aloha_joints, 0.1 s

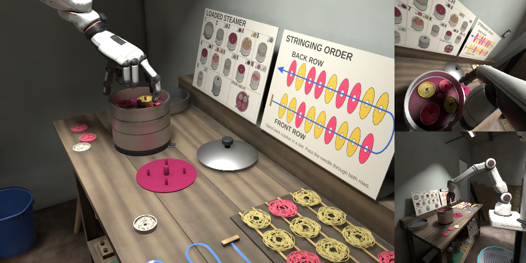R joints -17 20 101 -62 66 81, 659 50 198, 0 0 -100, 53 -85 0, 136, tips 21 -15 175, 34 145 178, 9 149 178, -14 57 94, -30 55 84. Torso joints 527. Base. Camera 97 -898 613, 59 67 -45, 75 -66 -1
[-0.289, 0.349, 1.761, -1.088, 1.160, 1.405, 1.00, 0.021, -0.015, 0.175, 0.034, 0.145, 0.178, 0.009, 0.149, 0.178, -0.014, 0.057, 0.094, -0.030, 0.055, 0.084, 0.527, 0.000, 0.000, 0.000]

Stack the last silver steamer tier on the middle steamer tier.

[-0.297, 0.352, 1.752, -1.096, 1.164, 1.405, 0.91, 0.021, -0.003, 0.177, 0.034, 0.140, 0.178, 0.009, 0.141, 0.179, -0.014, 0.057, 0.094, -0.029, 0.055, 0.084, 0.527, 0.000, 0.000, 0.000]
